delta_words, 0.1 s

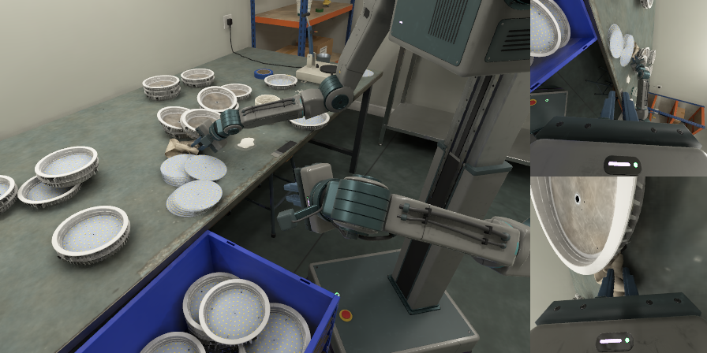R -263 637 1060, -71 65 29, 60 76 -24, 15. L 51 409 503, -39 51 77, -20 -86 47, 12. Camera 1412, 0 59 81, 100 1 0

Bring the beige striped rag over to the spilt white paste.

R left 3 away 1 tipnear 1 tipright 2 close 8 L right 0 tipaway 0
